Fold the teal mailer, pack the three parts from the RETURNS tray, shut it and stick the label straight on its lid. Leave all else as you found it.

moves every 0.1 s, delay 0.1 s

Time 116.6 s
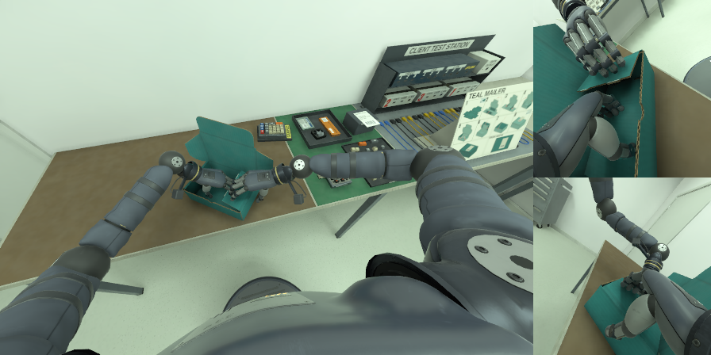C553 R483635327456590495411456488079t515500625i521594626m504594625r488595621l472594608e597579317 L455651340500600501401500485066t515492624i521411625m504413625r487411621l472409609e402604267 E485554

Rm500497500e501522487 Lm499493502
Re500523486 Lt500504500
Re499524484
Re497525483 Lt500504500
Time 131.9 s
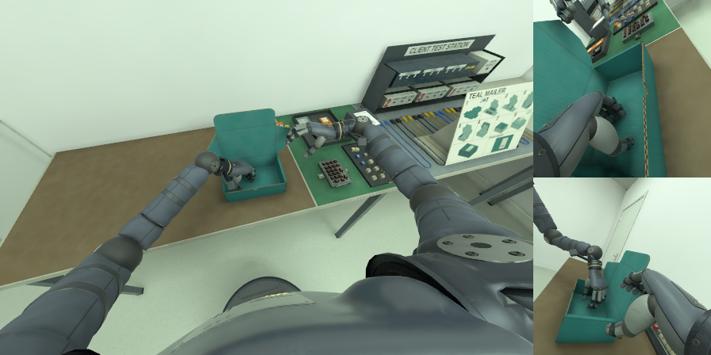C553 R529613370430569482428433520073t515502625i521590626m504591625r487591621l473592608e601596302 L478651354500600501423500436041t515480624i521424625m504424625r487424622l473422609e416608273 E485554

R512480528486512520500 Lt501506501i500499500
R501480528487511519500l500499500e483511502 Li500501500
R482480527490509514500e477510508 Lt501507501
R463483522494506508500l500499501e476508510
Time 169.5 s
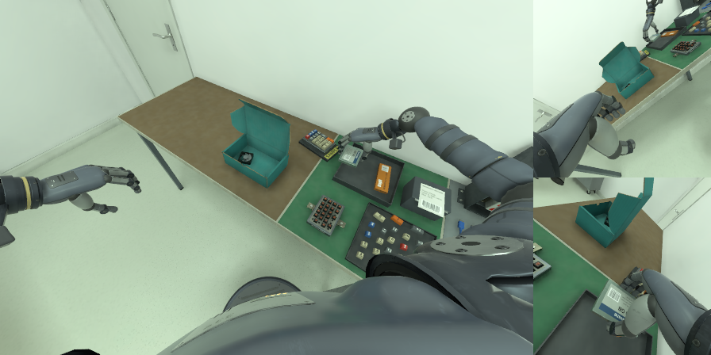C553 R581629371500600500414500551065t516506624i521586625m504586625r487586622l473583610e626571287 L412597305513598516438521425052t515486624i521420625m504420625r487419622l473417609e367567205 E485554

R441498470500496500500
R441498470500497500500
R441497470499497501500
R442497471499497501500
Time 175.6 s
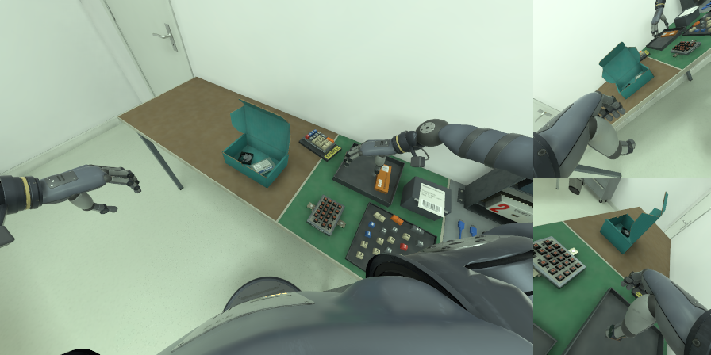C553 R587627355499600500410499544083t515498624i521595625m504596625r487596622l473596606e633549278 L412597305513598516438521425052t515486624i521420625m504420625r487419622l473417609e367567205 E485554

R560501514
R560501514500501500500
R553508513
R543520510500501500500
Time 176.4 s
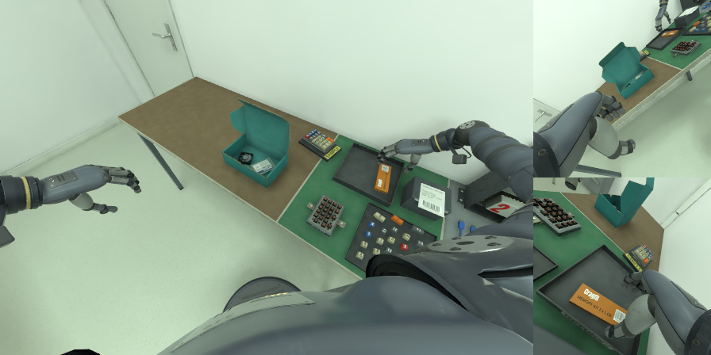C553 R625634364498600501411498545083t515498624i521595625m504596625r487596622l473596606e629566283 L412597304513598516438521425052t515486624i521420625m504420625r487419622l473417609e367567205 E485554

R499501499i500498500l500501499
R497510496t500505500i500494500m500495500r500496500l500498501
R495520494
R496524495i500494500m500495500r500496500l500491503
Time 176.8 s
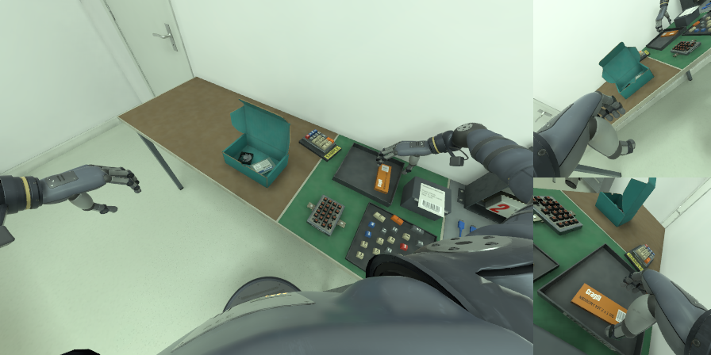C553 R624637363498600501411498546077t515501625i521591625m504594625r487594622l473596606e629566283 L412597305513598516438521425052t515486624i521420625m504420625r487419622l473417609e367567205 E485554

R498523498t500504500i500494500m500495500r500496500l500497501
R500521500t500504500i500494500m500495500r500496500l500497501
R500519501t500504500i500494500m500495500r500496500l500493501
R500515500t500504500i500495500m500495500r500496500l500492501
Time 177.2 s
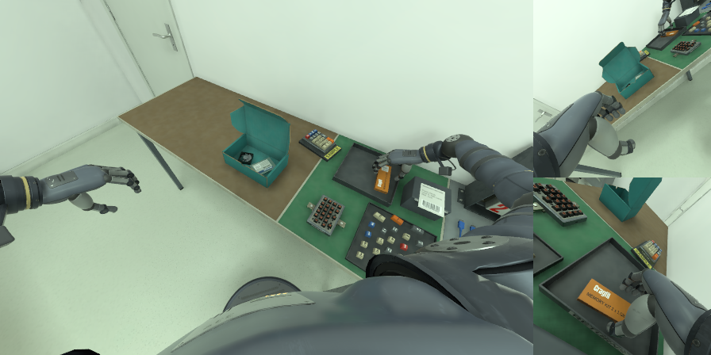C553 R624647362498600501411498546065t515506625i521584625m504587625r487589622l473591608e627572284 L412597305513598516438521425052t515486624i521420625m504420625r487419622l473417609e367567205 E485554

R500511500t500504500i500495500m500495500r500495500
R501505500t500504500i500495500m500495500r500495500l500496500
R500502499t500504500i500495500m500495500r500495500l500496500
R501501499t500504500i500495500m500495500r500495500l500496500
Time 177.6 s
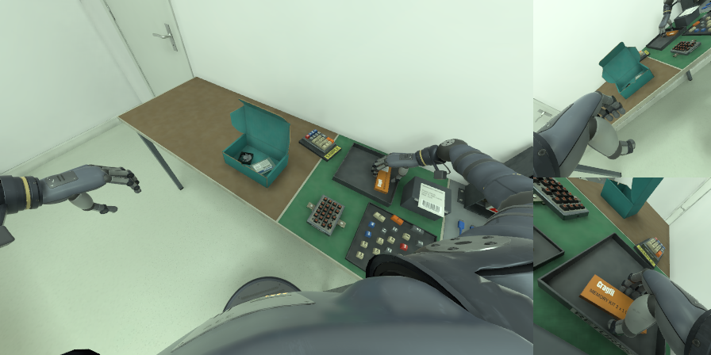C553 R624650362498600501411498546055t515510624i521578625m504581626r487583622l473582609e626575285 L412597305513598516438521425052t515486624i521420625m504420625r487419622l473417609e367567205 E485554

Rt500505500i500495500m500495500r500495500l500496500
Rt500505500i500495500m500495500r500495500l500496500
Rt500505500i500495500m500495500r500495500l500496500
Rt500501500i500501500m500495500r500495500l500496500
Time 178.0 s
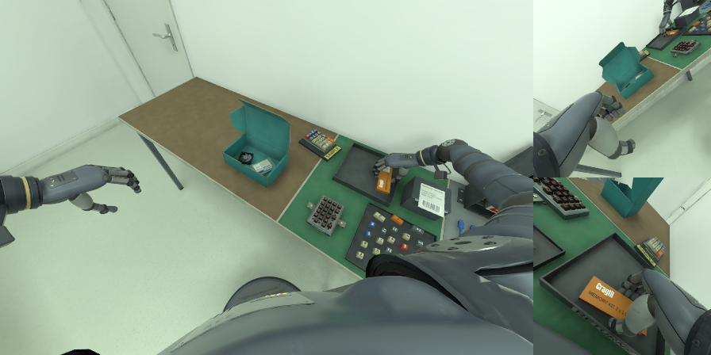C553 R624650362499600501411498546047t515512625i521573625m504575626r487577622l473576609e626575285 L412597305513598516438521425052t515486624i521420625m504420625r487419622l473417609e367567205 E485554

Ri500501500m500494500r500494500l500496500
R500500500i500499500m500499500r500494500l500495500e501496501
R500495500t500508499i500495499m500499499r500494500l500496500
R500486500t501514499i500493499m500499499r500498499
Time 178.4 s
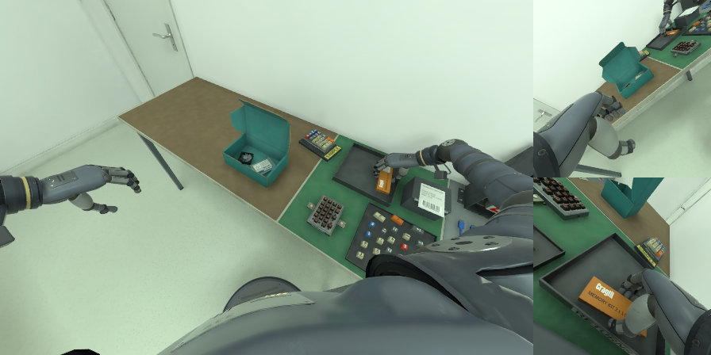C553 R624650362498600500411498545046t515511625i521573625m504572626r487571622l473571609e626574285 L412597305513598516438521425052t515486624i521420625m504420625r487419622l473417609e367567205 E485554

R498465500t500518498i500492499m500497499r500498499
R493448498r500497499
R475453495i500491498m500495499r501498499l500498500
R454470492i500490498
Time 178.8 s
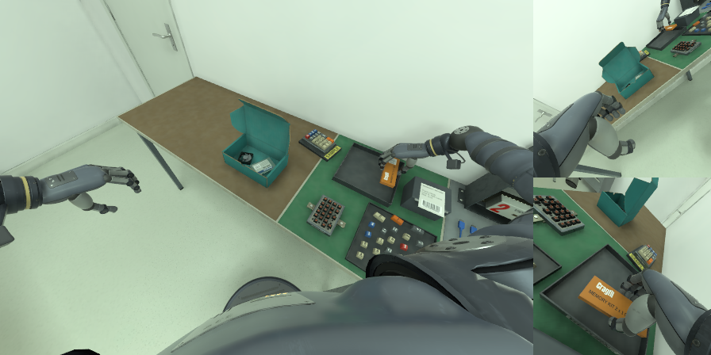C553 R622635362499600501411498546043t516514625i521572626m504572625r487571622l473570609e630564282 L412596305513598516438521425052t515486624i521420625m504420625r487419622l473417609e367567205 E485554

R441487490
R438496489499501500500
R437501489
R437501489
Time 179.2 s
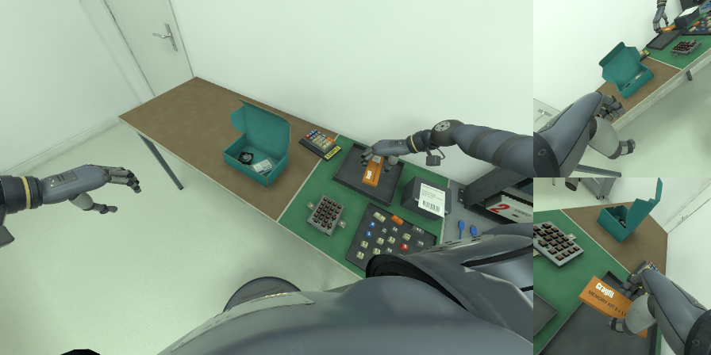C553 R598630357499600500411500546043t515513625i521571625m504572625r488572621l473568609e633550278 L412597305513598516438521425052t515486624i521420625m504420625r487419622l473417609e367567205 E485554

R437500489
R436499489
R436500489500500500500
R437500489500501500500
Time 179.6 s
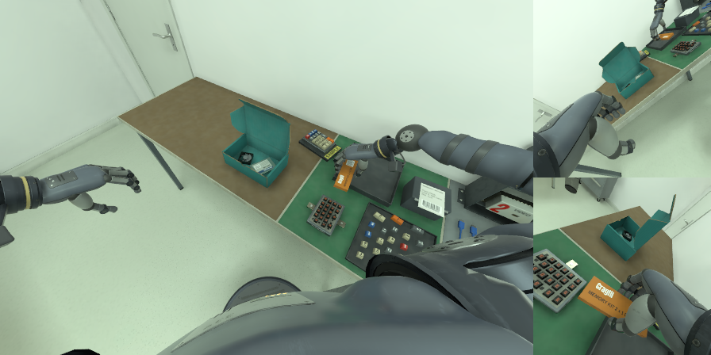C553 R571630352499600500411499546043t515513625i521571625m504572625r488572621l473568609e632555279 L412597305513598516438521425052t515486624i521420625m504420625r487419622l473417609e367567205 E485554

R437500489e487537515
R437500490
R437500490
R437501490499501500500
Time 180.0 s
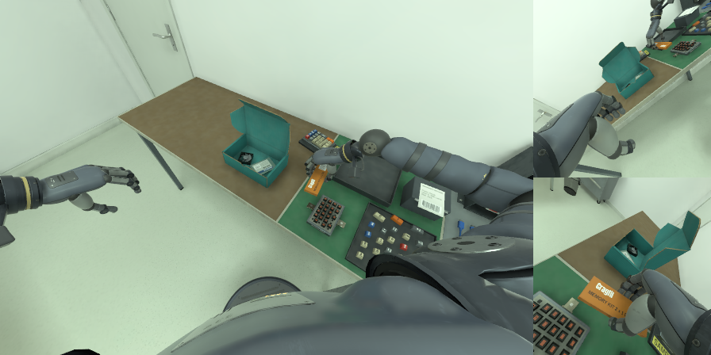C553 R544630347499600500412500547043t515513625i521571625m504572625r488572621l473568609e627572285 L412597305513598516438521425052t515486624i521420625m504420625r487419622l473417609e367567205 E485554

R437499493499504499500
R438497498500508499500
R443493509501517499500
R449489520501525499500
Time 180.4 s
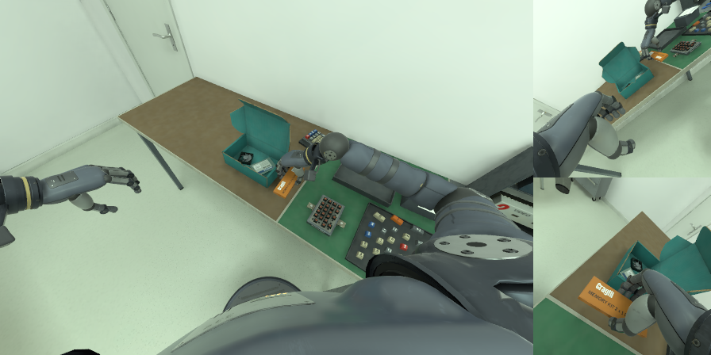C553 R517630345501600499416501554043t515513625i521571625m504572625r488572621l473568609e611590296 L412597305513598516438521425052t515486624i521420625m504420625r487419622l473417609e367567205 E485554

R460486528501530499500t499517498i499491498r500499500
R469486531501532499500
R475487533501533500500
R477490535501533500500
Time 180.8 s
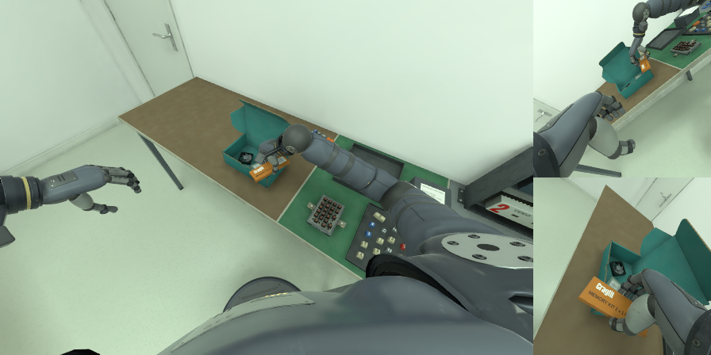C553 R502625355502600499442502581043t515513625i521571625m504572625r488572622l473568609e588600308 L412597305513598516438521425052t515486624i521420625m504420625r487419622l473417609e367567205 E485554

R478498538501532500500
R478506540502532500500
R479518542502532500500
R482528541502530501500
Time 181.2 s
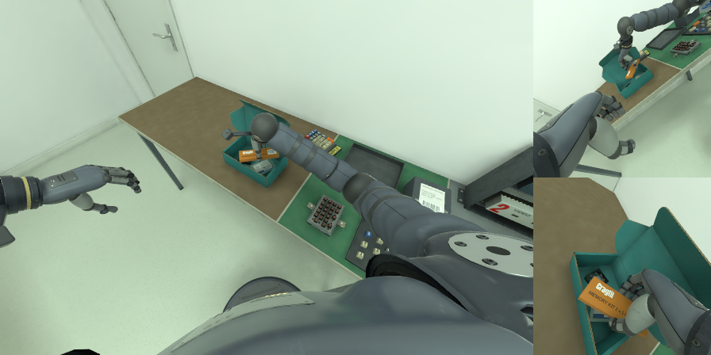C553 R491624373501600500492500600043t514514625i521572625m504572625r488572622l473568609e565602315 L412597305513598516438521425052t515486624i521420625m504420625r487419622l473417609e367567205 E485554

R490541529502520501500
R497550515501509500500e487508493
R502546505e498509492
R504535502
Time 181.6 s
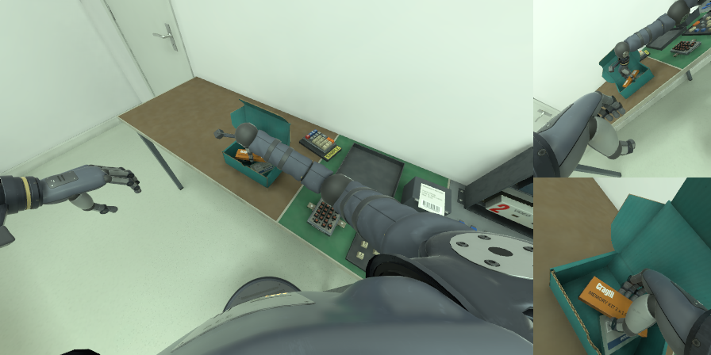C553 R486641383501600501516499599043t514514625i521572625m504572625r488572622l473568609e550603315 L412597305513598516438521425052t515486624i521420625m504420625r487419622l473417609e367567205 E485554

R502519500
R501507499
hold
R501502500t502517498
